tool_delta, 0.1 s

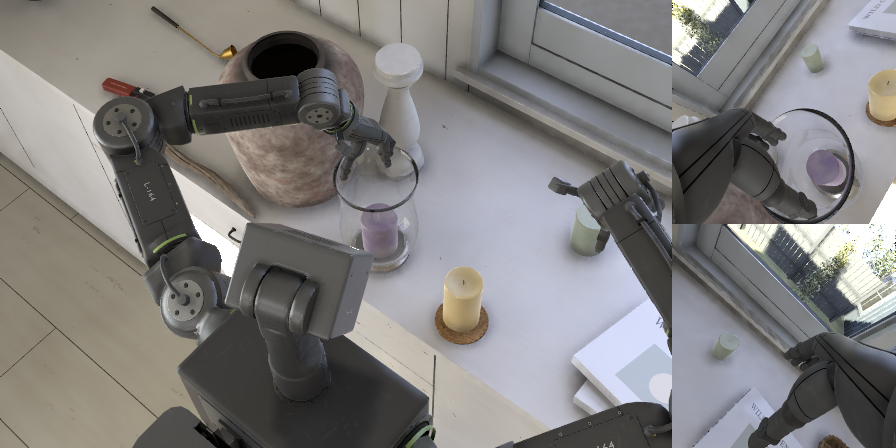R 335 1028 724, 0 100 0, 65 0 76, 81, tips 13 -10 103, 18 89 104, 3 90 105, -11 90 102, -24 88 86. L -34 1126 935, -13 98 -13, -86 -17 -48, 74, tips 13 4 105, 17 -81 107, 3 -83 105, -11 -83 102, -23 -82 89. Camera 2200, -6 81 59, 100 8 0

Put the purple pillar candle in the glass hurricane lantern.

R500500500500500500500 L489541468499500500500t500500500i500497498m500499500r500500500l500500500
